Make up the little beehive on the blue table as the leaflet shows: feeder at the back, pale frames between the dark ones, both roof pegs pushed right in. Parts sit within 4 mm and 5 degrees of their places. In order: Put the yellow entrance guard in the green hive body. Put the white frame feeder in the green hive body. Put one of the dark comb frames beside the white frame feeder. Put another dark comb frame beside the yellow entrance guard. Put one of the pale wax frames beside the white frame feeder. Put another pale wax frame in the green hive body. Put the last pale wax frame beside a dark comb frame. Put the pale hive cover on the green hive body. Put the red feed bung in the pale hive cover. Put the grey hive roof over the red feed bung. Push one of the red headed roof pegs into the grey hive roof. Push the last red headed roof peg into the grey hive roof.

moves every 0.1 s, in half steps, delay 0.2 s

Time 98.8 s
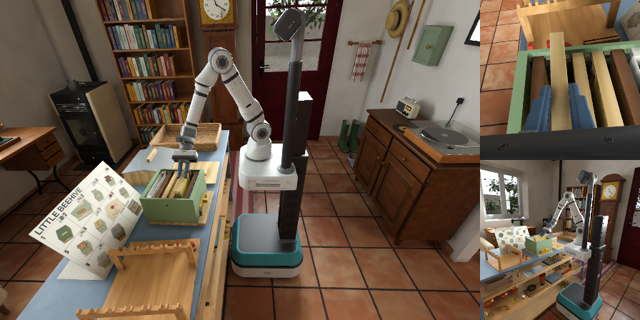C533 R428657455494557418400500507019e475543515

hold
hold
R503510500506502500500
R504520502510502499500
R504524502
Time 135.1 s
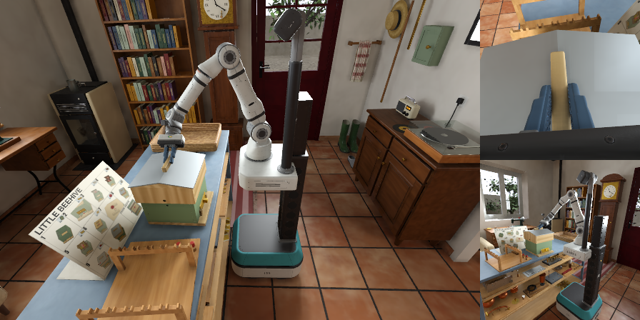C533 R416636456495558419400500507018e485538519

R501508501
R501508501
R501508501
R501508501
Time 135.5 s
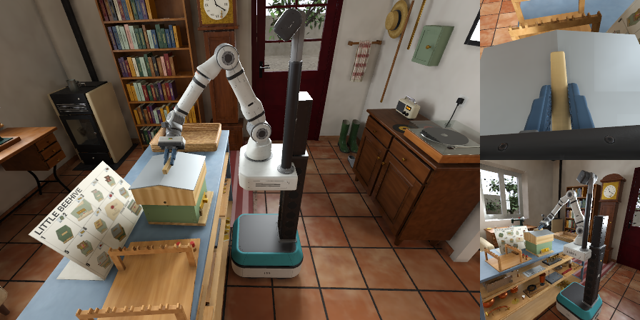C533 R416638456495558419400500507018e483539518

R500508503
R500508503
R501508501
R501508501
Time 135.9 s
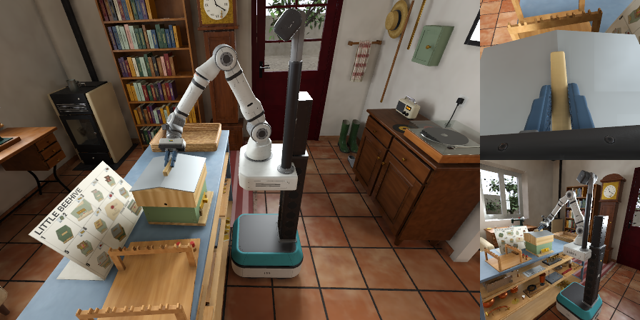C533 R416641456495558419400500507018e481539518

R501506501
hold
R501498501
hold
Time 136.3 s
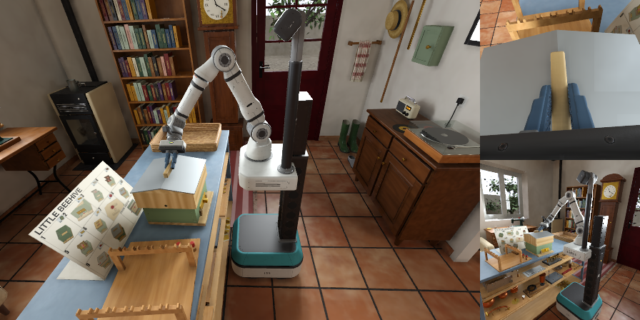C533 R416643456495558419400500506018e480540518

hold
R501496501
R501502501
R501506501499502501500
R503508500
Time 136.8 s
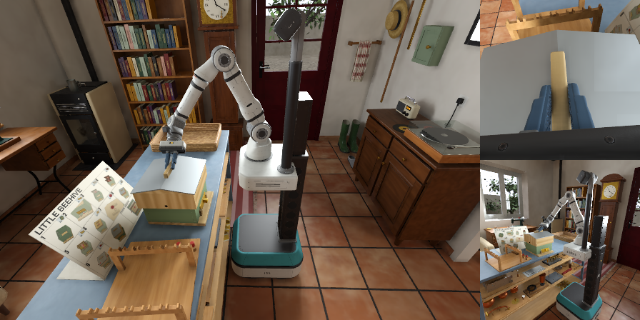C533 R416643456495558419400500506018e479540518

R504504502
hold
hold
R501496501
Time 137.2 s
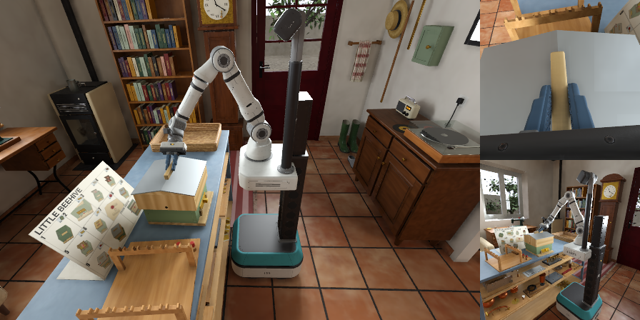C533 R416645456494558419400500507018e479540517

hold
hold
hold
R500500500500500500522
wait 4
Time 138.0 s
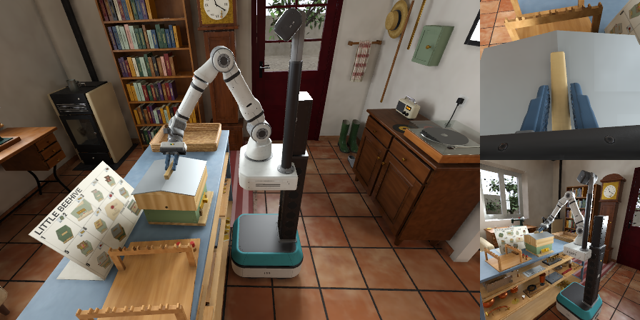C533 R416645456494558419400500507032e479540517

hold
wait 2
R500480500
R500458500500500500503
R501430499500498508500
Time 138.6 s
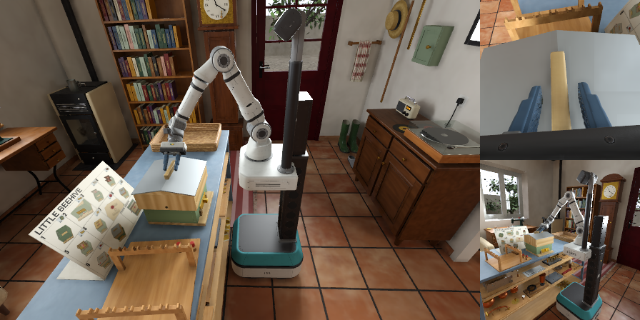C533 R416643456494558419400500507040e479540518

R504416496501492518500
R507406487505480534500
R511408479510468546500
R514426474517458550500
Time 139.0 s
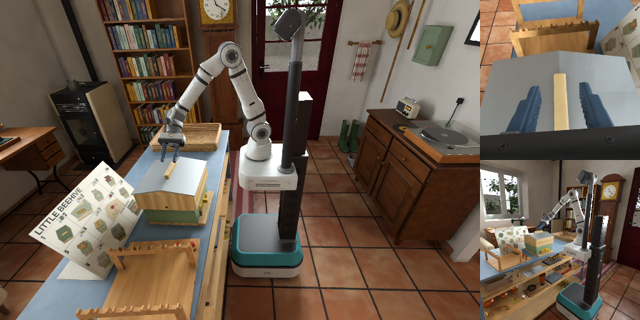C533 R417628455492558419401487501043e491536520

R516446471521452549500
R518466472523450545500
R518476472523450545500
R518484472524450543500
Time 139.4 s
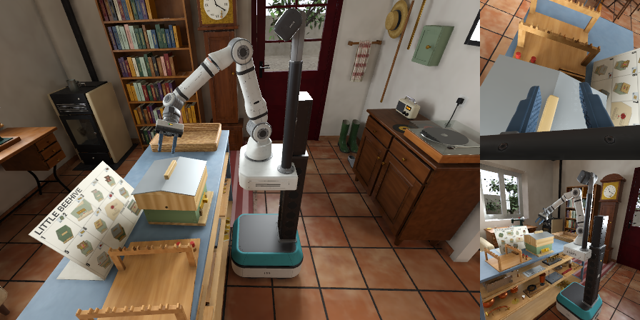C533 R420616449496566425415458468043e499533520

R518488472526450542500
R518492472524448540500
R518496472526448539500
R518502472526446539500
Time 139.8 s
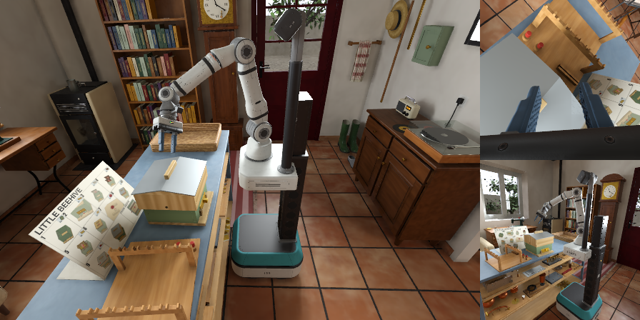C533 R424614443499579438452445431043e501533518

R516504471527446538500
R515506472526446536500
R515508472526446536500
R516512474527446535500
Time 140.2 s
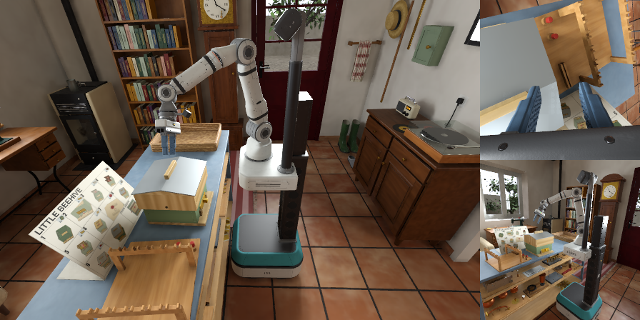C533 R426614438498588452490452413043e501534514

R515512472527444535500
R514514474527444532500
R512516472527444532500
R514518474529444531500
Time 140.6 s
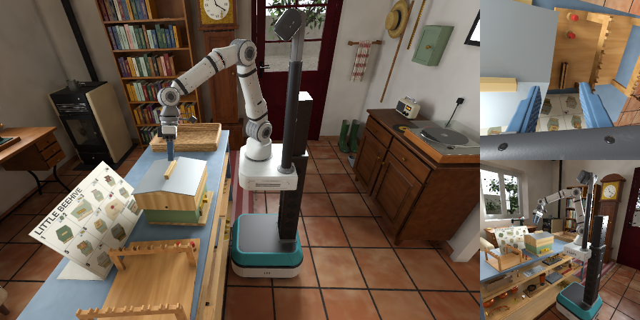C533 R429617433492594467535472411043e501534510

R514520471529444531500
R512520472530444529500
R512522472530444529500
R512522472532444528500
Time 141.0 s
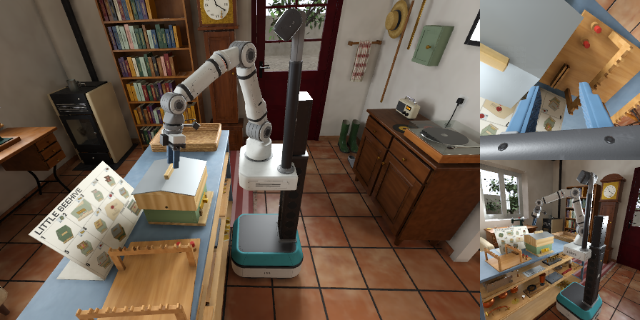C533 R432621427482597482570500429043e501535504

R512524472532444528500
R511526471533444526500
R511528471535444525500
R512528469535444525500
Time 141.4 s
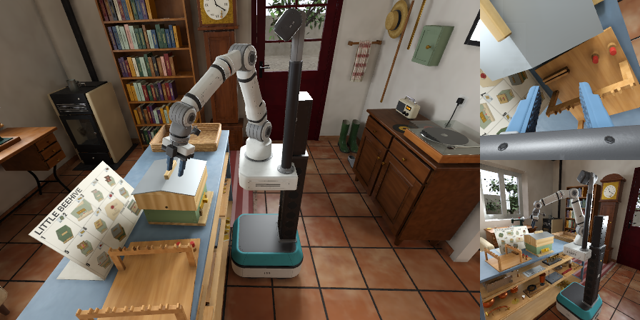C533 R434625421468595494589528464043e501537497

R512530469535444525500
R511532468536444524500
R509536469538444522500
R511538468538446522500
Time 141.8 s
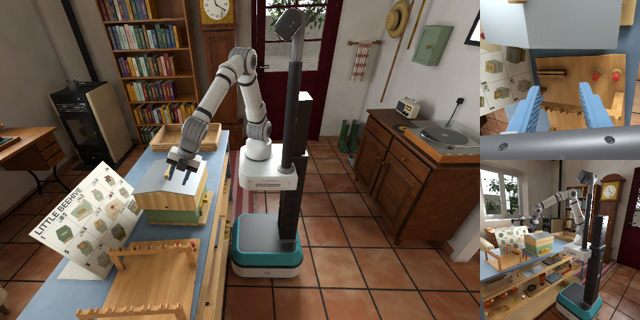C533 R436631415453588501588546509043e501540489

R511540468538446522500
R512540466539446521500
R511546468542446521500
R511550468542446521500
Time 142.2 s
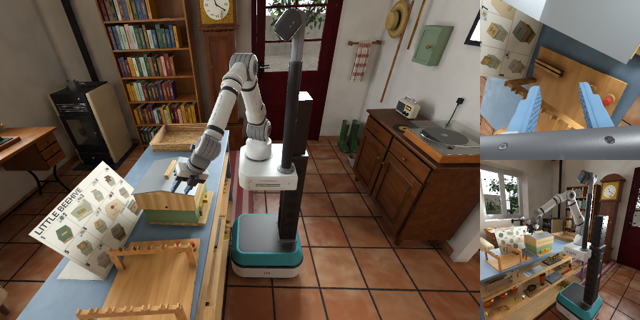C533 R438639409440580503569550553043e502544480

R512556466540446520500
R512562466542448518500
R514570465543448520500
R512584466545448518500
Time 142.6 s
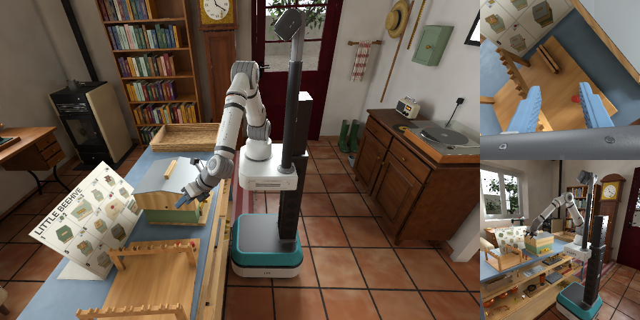C533 R441652401427569500532533589043e503550470

R512598466545452515500
R509610475539462510500
R508612482532472505500
R505592490521484502500
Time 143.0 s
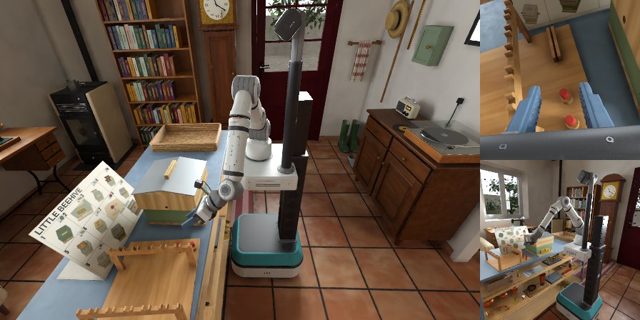C533 R443669396422563496503510599043e503562456

R503564497
R501532501503498500500
hold
hold
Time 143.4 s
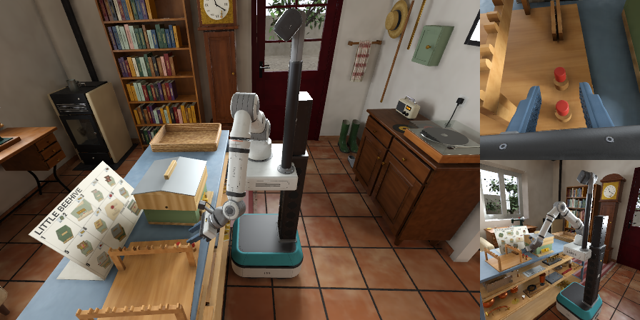C533 R444684394422562497496500600043e502571449

hold
hold
R499512499
R499524499497500500500
R497536500
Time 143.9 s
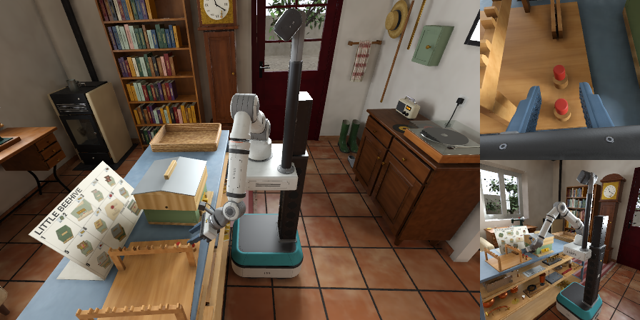C533 R444684394422562497495500600043e502572448

R497536500
R500534500
R501528499
R500518500
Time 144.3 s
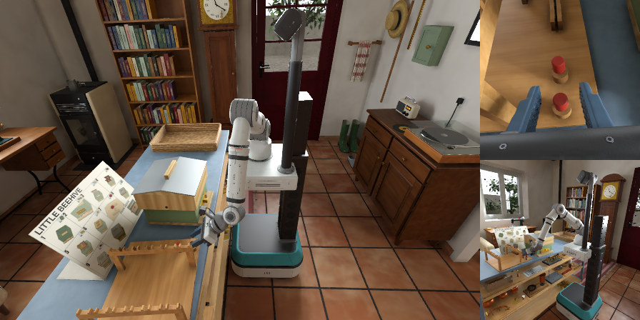C533 R443691394422562496496501600043e501577445

hold
hold
R501500501500500500460
R501500501500500500460
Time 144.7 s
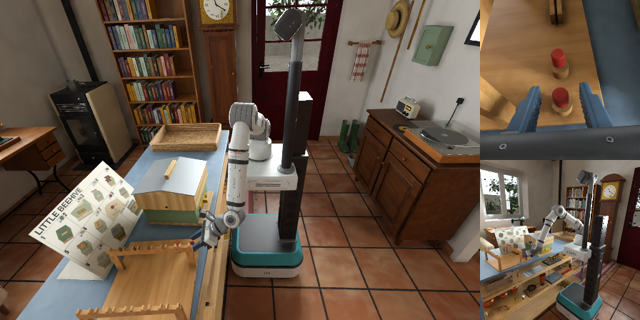C533 R443694394422562496495501600043e500578444

R500500500500500500460
R500500500500500500462
hold
hold
hold
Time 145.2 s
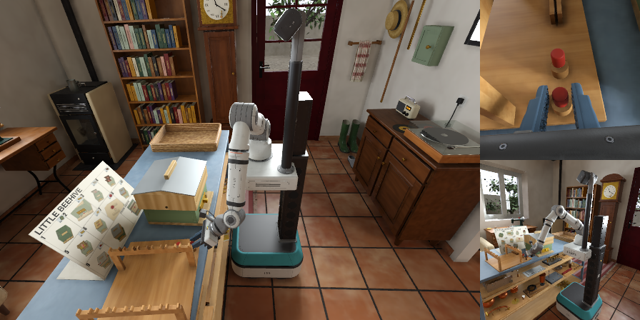C533 R443694394422562496495501600017e500578444

hold
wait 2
R500482500
R500462500
R503432506501502499500
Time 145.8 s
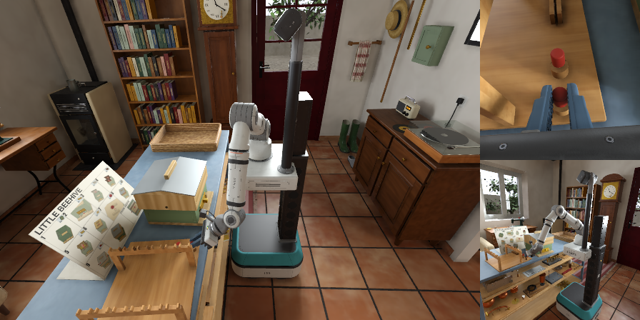C533 R443693394422562496495500600016e501578444

R505414517503504497500
R514402547503510492500
R526406583503518486500
R535420613503526480500
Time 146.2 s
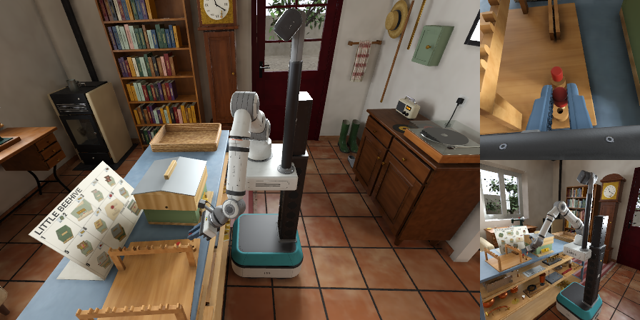C533 R445677398423564499498499600015e503566453

R540440627505530476500
R543458636505532473500
R544468640505534473500
R542478644502536473500
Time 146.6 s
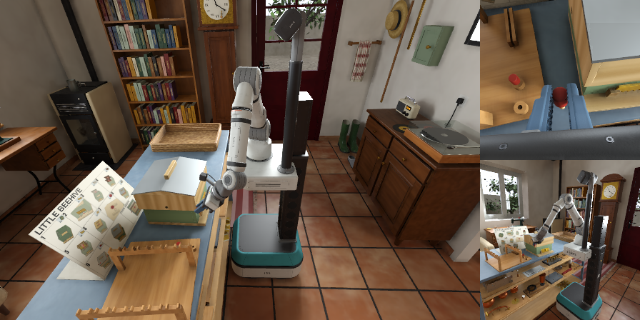C533 R453663425437576515519496598015e506549471

R541484646499538470500
R538490645497540467500
R535492645495542466500
R530498645493542466500
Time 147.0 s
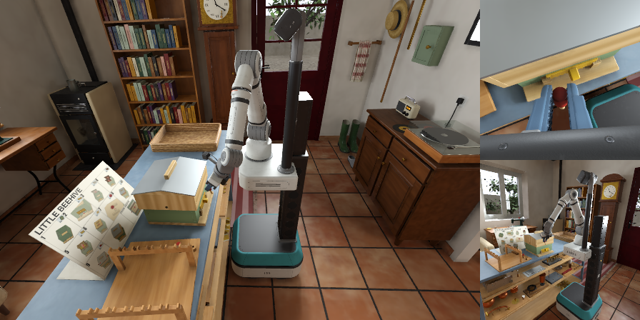C533 R460661450455586526539492592015e507539490

R524502645490544466500
R518506645487548466500
R510508639484550463500
R498512629480550464500
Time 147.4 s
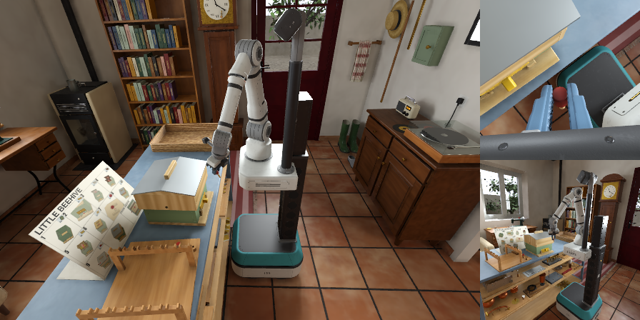C533 R465661479485595528562487578015e508533510

R487514617478550468500
R474516604475550471500
R462518594472550474500
R447520583468550475500
